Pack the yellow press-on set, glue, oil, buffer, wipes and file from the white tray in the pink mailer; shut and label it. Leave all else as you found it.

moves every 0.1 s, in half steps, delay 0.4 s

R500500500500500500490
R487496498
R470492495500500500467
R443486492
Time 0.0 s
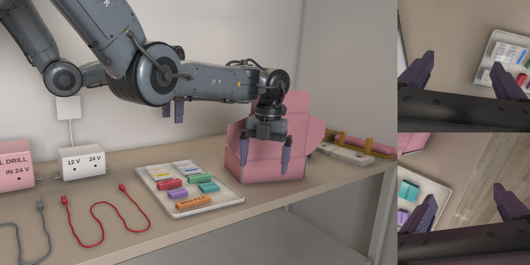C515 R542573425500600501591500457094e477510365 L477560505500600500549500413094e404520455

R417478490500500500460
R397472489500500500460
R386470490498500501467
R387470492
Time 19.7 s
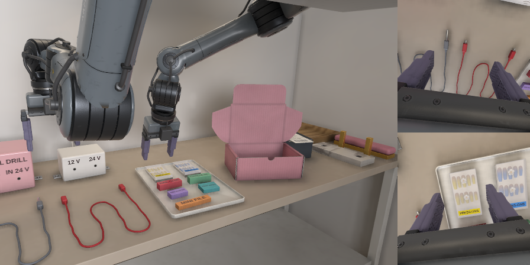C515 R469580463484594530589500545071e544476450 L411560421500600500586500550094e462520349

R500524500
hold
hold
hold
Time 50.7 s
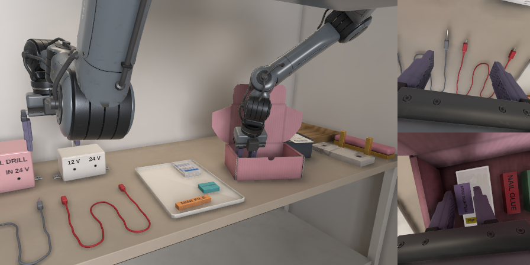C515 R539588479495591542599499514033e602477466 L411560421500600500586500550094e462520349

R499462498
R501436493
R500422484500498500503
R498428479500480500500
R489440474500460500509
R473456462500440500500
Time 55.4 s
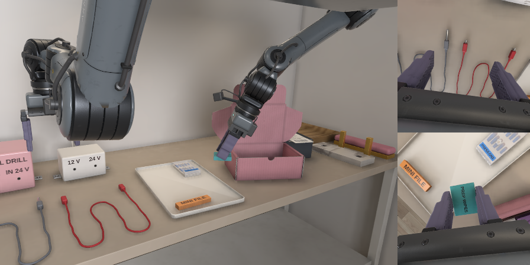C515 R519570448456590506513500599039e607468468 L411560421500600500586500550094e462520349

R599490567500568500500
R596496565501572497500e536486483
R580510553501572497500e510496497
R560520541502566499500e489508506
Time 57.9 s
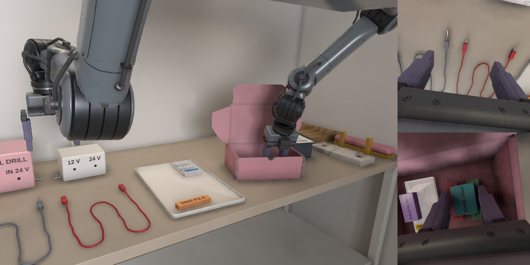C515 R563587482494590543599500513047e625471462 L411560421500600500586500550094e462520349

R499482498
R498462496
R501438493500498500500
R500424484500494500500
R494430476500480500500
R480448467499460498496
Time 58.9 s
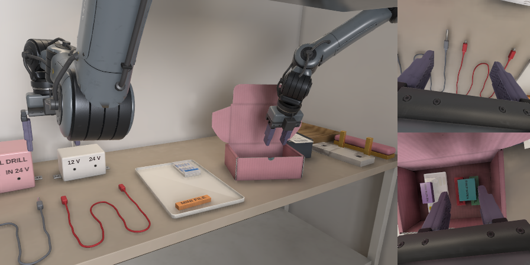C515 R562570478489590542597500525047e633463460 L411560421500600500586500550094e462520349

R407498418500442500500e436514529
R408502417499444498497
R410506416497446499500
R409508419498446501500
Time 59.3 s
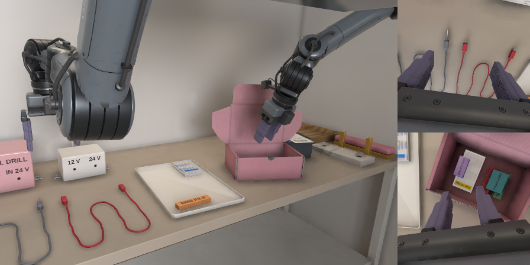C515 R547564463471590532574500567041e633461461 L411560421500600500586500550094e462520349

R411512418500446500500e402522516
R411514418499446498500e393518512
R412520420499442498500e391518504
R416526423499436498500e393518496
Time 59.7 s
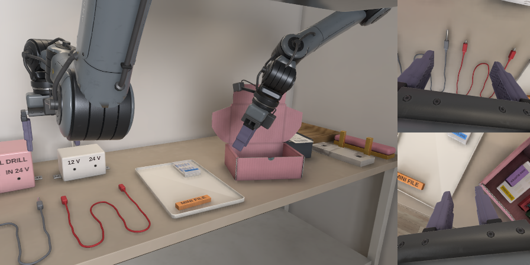C515 R527565444461591516539500592038e616465467 L411560421500600500586500550094e462520349

R430534433499434498500e404514490
R447536447500436500500e421508488
R471532468500450500500
R488526486500466500500
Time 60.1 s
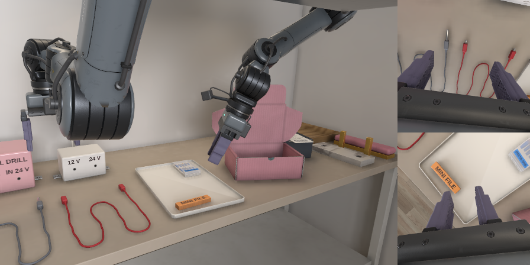C515 R507569426459591498495500600038e593470469 L411560421500600500586500550094e462520349

R497514495498482501500
R499504498498494501500
hold
hold
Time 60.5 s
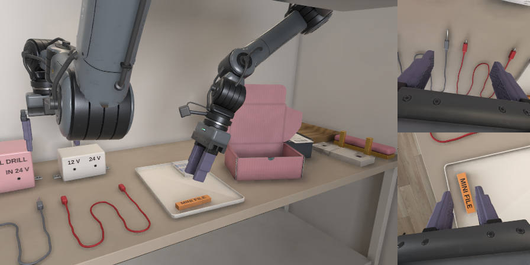C515 R497577416464592482454500589038e575472466 L411560421500600500586500550094e462520349

R501514502
R501532502
R501548502502498499500
R499556503
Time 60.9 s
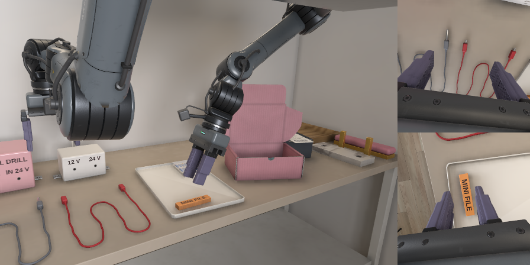C515 R497578416465591479449500586038e573473466 L411560421500600500586500550094e462520349

R499548503500500500500
R501534502500500500479
R500518500500500500500
hold
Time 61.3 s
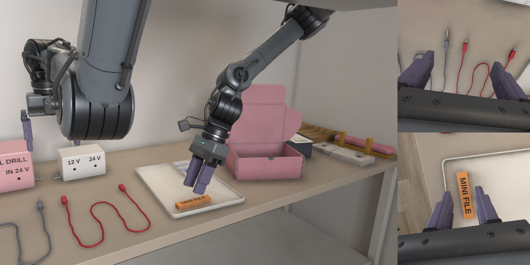C515 R497586416466592479448500585038e573476464 L411560421500600500586500550094e462520349

hold
hold
hold
hold
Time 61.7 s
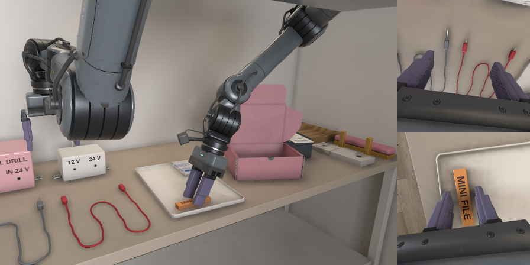C515 R497592416466592479448500585036e571481461 L411560421500600500586500550094e462520349

hold
R500482500
R501464502500502500500
R500448504500510500500
R504438507500522500500
R517440523500540500500
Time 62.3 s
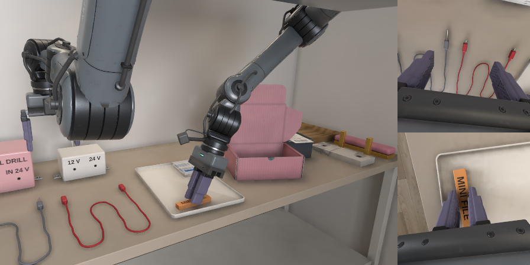C515 R497592416466592479448500586019e571481461 L411560421500600500586500550094e462520349

R532448542500558500500
R549456562500568500500
R561460576500570500500e584476514
R570464585500566500500e586474509
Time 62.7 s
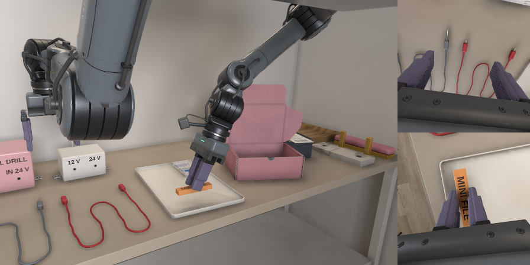C515 R497581417464592482456500590019e575476465 L411560421500600500586500550094e462520349

R575470589500562500500e588474503
R577476588500560500500e582476497
R577478588500560500500e578476493
R577484588500560500500e570478490
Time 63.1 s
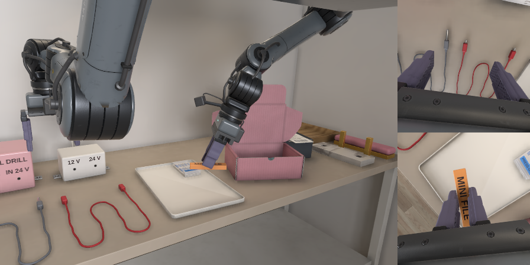C515 R507571430460592502503500600019e591472468 L411560421500600500586500550094e462520349

R579488589500562500500
R578494587500566500500
R576502584500570500500
R563514568502568499500
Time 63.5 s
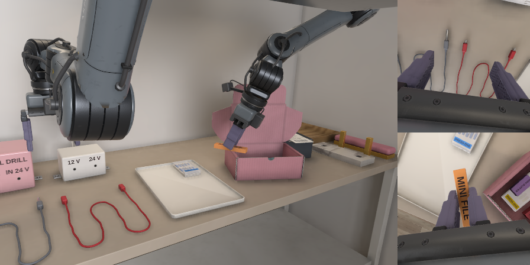C515 R524565450465591520549500587019e610466468 L411560421500600501586500550094e462520349

R546522548501562497500
R526524527500550500500e470514507
R513522511500536500500
R506512503502518499500
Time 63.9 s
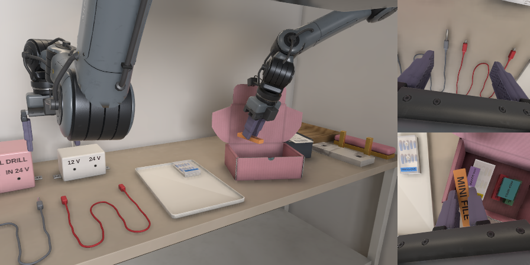C515 R542563470478591534585501552019e622463465 L411560421500600500586500550094e462520349

hold
R500500500500500500500
hold
R498502501
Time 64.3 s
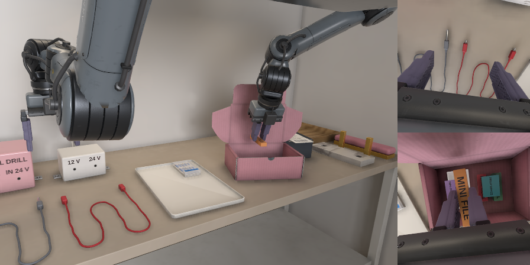C515 R549568477493591540599500516019e618466466 L411560421500600500586500550094e462520349

R500514504
R499532507
R497550511
R496562514
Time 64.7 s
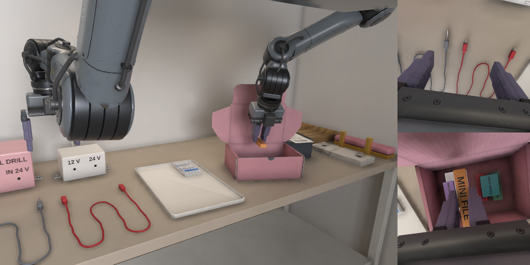C515 R549569477494591540599500514019e617467466 L411560421500600500586500550094e462520349

R498560510498500501500
R499550503
R500538500500500500500
R500524500500500500508
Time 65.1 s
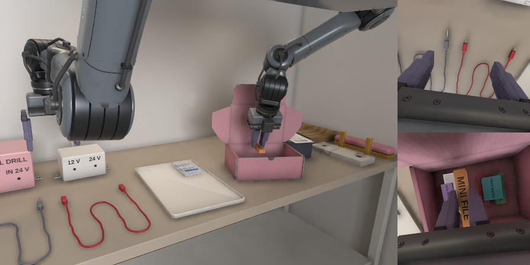C515 R548575479494591540599500514019e616470466 L411560421500600500586500550094e462520349

R500512500
hold
hold
hold
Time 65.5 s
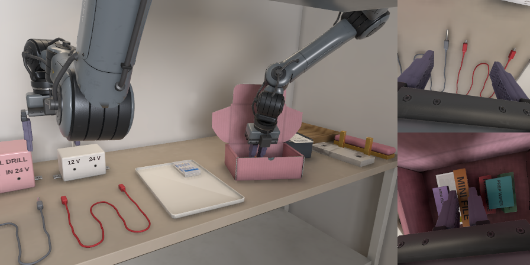C515 R548587480494592540599500514019e612475465 L411560421500600500586500550094e462520349

hold
R500482500 L510490510500500500476
R501460497502500499500 L521480523500500500460
R502434492e517468507 L533470537500500500460
R502418483500494500500e523456508 L540464540500500500460
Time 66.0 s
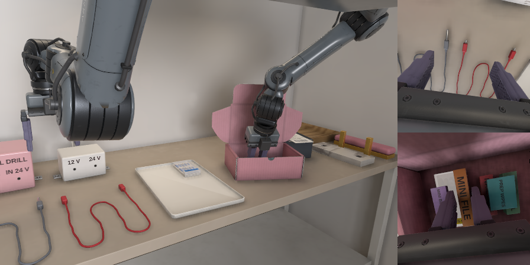C515 R548588480494592540599500514027e612476464 L411560421500600500586500550094e462520349

R496416480495472498500e536452504 L534468534500500500460
R489426474488448495500 L524480524500500500464
R478434471486432494500 L513490511
R471436470485424492503
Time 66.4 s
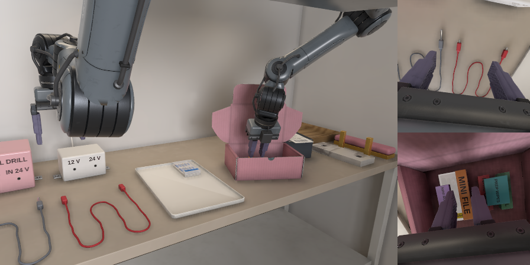C515 R548580479494591540599500514027e615472465 L415556426500600500586500550080e462519352

R463436470485422490500
R459438470486422487500
R457440471488422486500e452458521
R457442471492422484500e440460523
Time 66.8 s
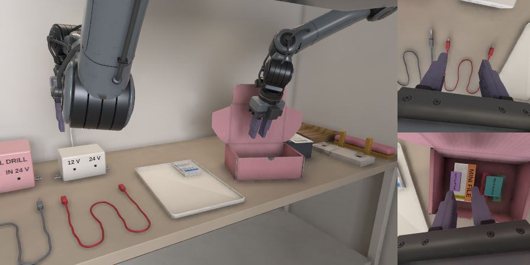C515 R546563474484594530588500547027e622461466 L421551431500600500586500550054e461518355

R458442472493422483500e430460521
R455444472495424482500e418460521
R457446475500426482500e413450515
R463450477500430484500e408428506
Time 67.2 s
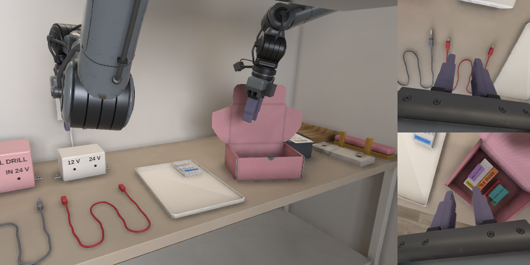C515 R537549467481598509545500589030e618452469 L421551431500600500586500550030e461518355

R471460484502446487500e425430499
R482476492502464492500e450456495
R492490493500482496500e476484497
hold
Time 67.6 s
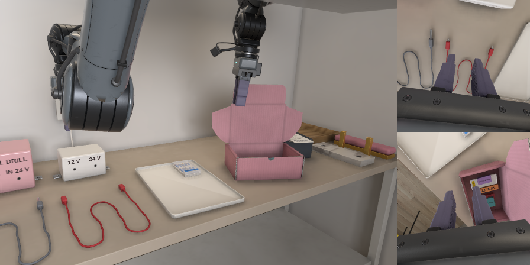C515 R528536460493600499487500599030e601443472 L421551431500600500586500550030e461518355

R500500500500500500500
hold
B500499499
B499492492
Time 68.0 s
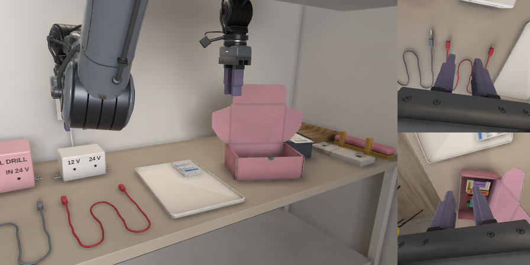C515 R523530458500600499458501591030e589432472 L421551431500600500586500550030e461518355

B497478478
B494464464
B492452454
B491446448
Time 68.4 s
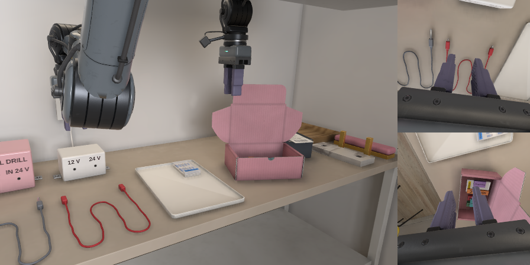C515 R524530458500600499459501591030e589432472 L421551432500600500587500550030e462517355

B491446446
B491450450
B493459459
B495471472
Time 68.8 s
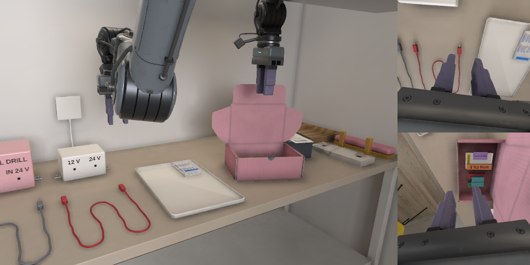C515 R554530466500600499470501595030e615432473 L448551452500600500592500539030e476517369

B498486486
hold
hold
hold
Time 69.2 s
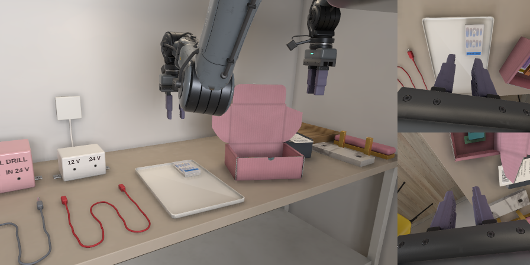C515 R591530472500600499484501599030e655432469 L485551473500600500597500526030e502517387

hold
hold
hold
R500502500 L500502500
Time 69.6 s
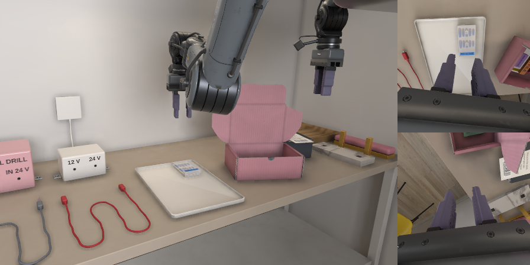C515 R593530472500600499485501599030e661432468 L487551474500600500597500525030e506517390

R500514500e500514500 L500514500e500514500
R500530500e500530500 L500530500e500530500
R501538497e500538500 L501538497e500540500
R500536500e500536500 L500536500e498538501
R500526500e500526500 L500526500e498528501
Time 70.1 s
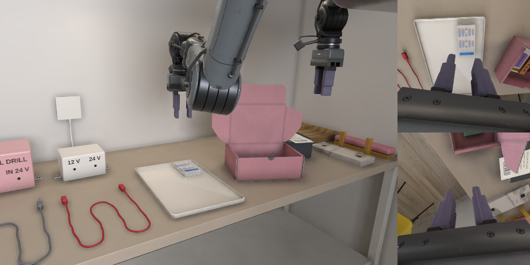C515 R594530472500600499485501599030e661432468 L488551475500600500597500525030e506517390

Re500512500
hold
hold
L500502500
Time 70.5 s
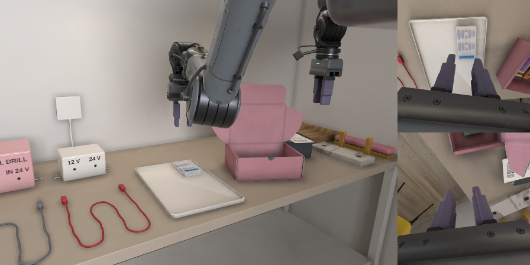C515 R594538472500600499485501599030e661440468 L488559474500600500597500525030e506525390

R500500500
hold
L501498502500502500500
L501496502500504500500
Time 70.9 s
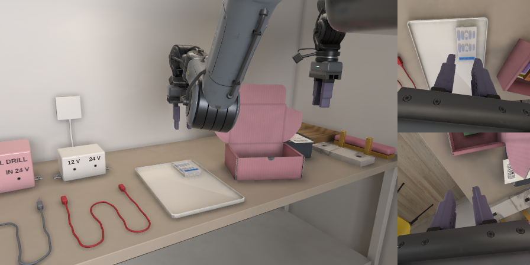C515 R594539472500600499485501599030e661441468 L488560474500600500597500525030e506526390

L501496502501508502500
L502494504502514504500
L504490503502518504500
L505488504502522504500
L504486507502526504500e491498505
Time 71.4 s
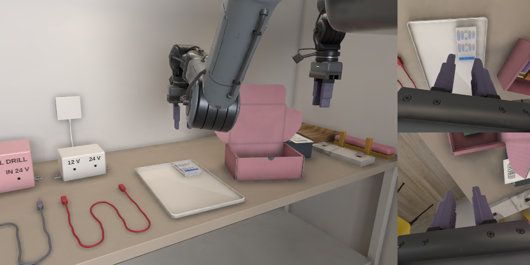C515 R594539472500600499485501599030e661441468 L488560475500600500597500523030e506526390

L506480511503530505500e488496507
L507472517506536511500e488494507
L508462528507544517500e485488510
L506446542509554525500e478482518
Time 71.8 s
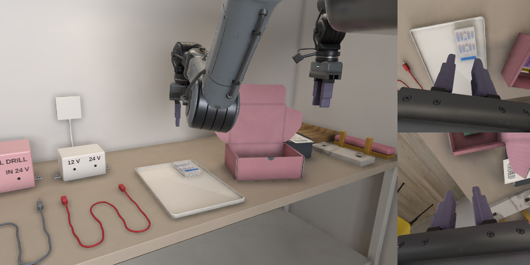C515 R594539472500600499485501599030e661441468 L488558475497600502599502510030e506526390

L507430555512560532500e472478524
L510422558513560536500e468474526
L517418557512564539500e467470527
L523416556510568544500e464466526
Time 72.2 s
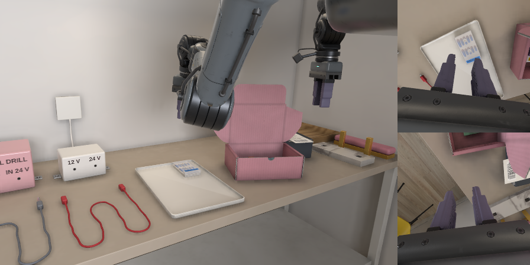C515 R594539472500600499485501599030e661441468 L490551479490599507598511482030e502525391

L527418551507570551500e461464525
L533420546502570555500e460460523
L538426541500572559500e459458522
L541432535497572563500e458454520
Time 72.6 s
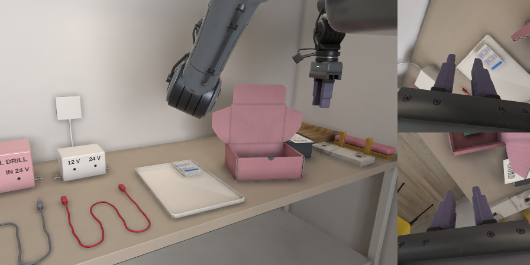C515 R594539472500600499485501599030e661441468 L492534492471592525572538442030e495519397

L544442527493570567500e458452518
L544452519488570572500e457450514
L543462513484568576500
L540472511485564578500
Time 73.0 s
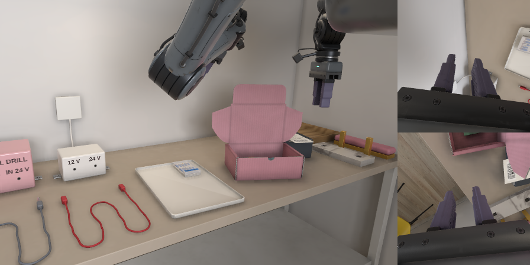C515 R594539472500600499485501599030e661441468 L500517503455575548510558419030e486510402

L534484509487562577500
L530494509485568583500
L538508512478580595500e448428491
L545530508470590602500
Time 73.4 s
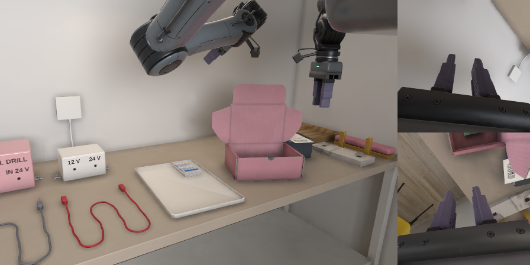C515 R594539472500600499485501599030e661441468 L509505507450553569439535429030e477498406

L550550496467592595500
L550562480465590584500
L551560468466590581500
L545538469475586581500
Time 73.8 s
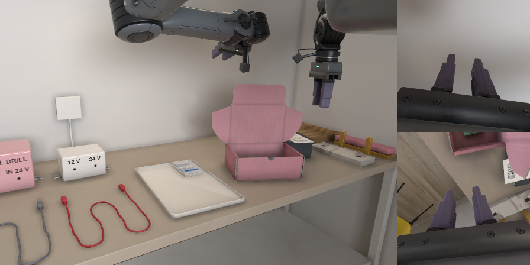C515 R594539472500600499485501599030e661441468 L517504510464534587408472473030e465482406

L539514475487578577500e494458506
L532504476492574574500e496458509
L526502472496574573500e500456509
L518502470498572569500
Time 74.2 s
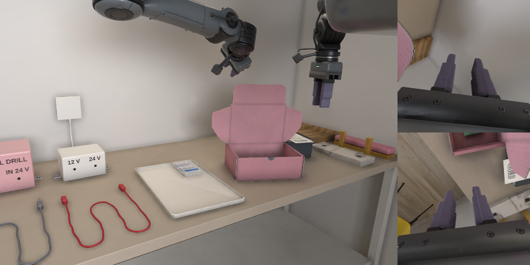C515 R594539472500600499485501599030e661441468 L528516506502545589454421541030e458472403

L509504466497572567500
L501506463498572564500
L493506461496570561500
L486504457496568556500
